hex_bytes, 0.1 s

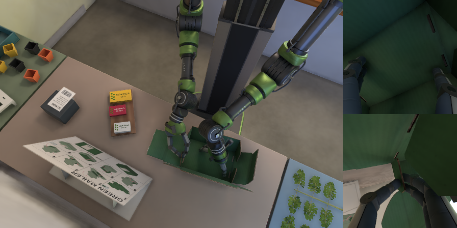R 48 1010 300, 22 51 -83, 96 -26 10, 0, tips 0 -6 145, 12 9 146, -12 10 147. L 195 1059 281, 0 100 0, 60 0 -80, 126, tips 0 75 145, 12 -74 147, -12 -74 147. Base. Camera 1936, 1 90 44, 100 -1 0

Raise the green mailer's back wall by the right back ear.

800800800800800800FFF80080080080080080080080080081880D7588D780F86400D800800800800800800800800800800800800
